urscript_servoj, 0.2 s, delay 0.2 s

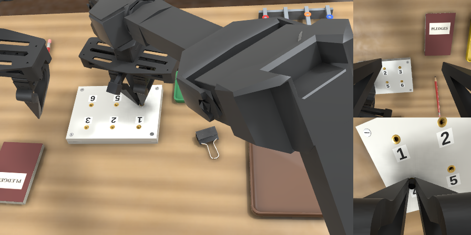R joints 45 34 78 -1 69 54, 415 -125 31, 1 -2 -100, 16 99 -1, 6. L joints 65 39 41 0 100 64, 284 -11 169, 0 0 -100, 2 100 0, 66. Camera -2 -323 592, 55 19 -81, 18 -98 -11
servoj([0.7794, 0.5876, 1.3583, -0.0211, 1.1976, 0.9431]) # right
rq_move(233) # right
servoj([1.1337, 0.6808, 0.7240, 0.0048, 1.7390, 1.1102]) # left
rq_move(0) # left

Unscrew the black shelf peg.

servoj([0.7792, 0.5874, 1.3583, -0.0098, 1.1922, 0.0443]) # right
rq_move(255) # right
